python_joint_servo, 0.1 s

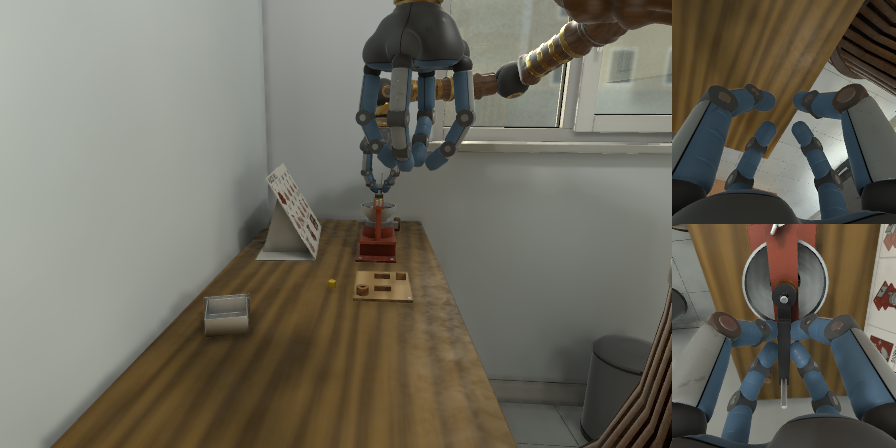R joints 53 69 -94 92 71 -86 69, 705 -305 200, -1 3 -100, 87 -49 -3, 21, tips 0 -20 177, 20 1 177, 1 20 177, -20 -1 177. L joints -87 -62 98 140 77 -115 132, 413 417 367, 0 0 -100, 0 -100 0, 36, tips 0 28 179, 27 0 179, 0 -27 179, -27 0 179. Torso joints 524. Base. Camera 257 990 420, 41 -88 -24, -91 -42 0
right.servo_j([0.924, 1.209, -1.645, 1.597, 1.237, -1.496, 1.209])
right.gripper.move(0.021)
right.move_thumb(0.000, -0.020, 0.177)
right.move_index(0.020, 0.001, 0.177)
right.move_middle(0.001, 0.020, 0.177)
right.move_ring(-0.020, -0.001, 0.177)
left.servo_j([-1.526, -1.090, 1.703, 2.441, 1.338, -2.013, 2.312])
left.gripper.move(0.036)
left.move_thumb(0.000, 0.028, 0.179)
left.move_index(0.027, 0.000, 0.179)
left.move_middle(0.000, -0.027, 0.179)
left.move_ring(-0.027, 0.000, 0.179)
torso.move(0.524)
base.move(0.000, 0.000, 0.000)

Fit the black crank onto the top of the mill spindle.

right.servo_j([0.913, 1.215, -1.645, 1.583, 1.245, -1.494, 1.138])
right.gripper.move(0.006)
right.move_thumb(0.001, -0.012, 0.173)
right.move_index(0.008, -0.008, 0.171)
right.move_middle(-0.005, 0.010, 0.172)
right.move_ring(-0.009, 0.006, 0.172)
left.gripper.move(0.035)
left.move_thumb(0.000, 0.027, 0.179)
